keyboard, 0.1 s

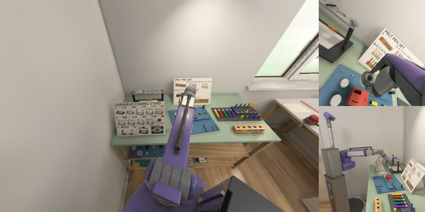R 211 655 742, 0 100 0, 2 0 100, 6, tips 15 28 122, 15 65 123, 7 33 70, -8 28 64, -17 31 57. Base. Head -49 44. Camera 1668, 0 69 72, 100 0 0

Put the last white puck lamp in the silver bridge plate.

> a19 r8 w10 x6
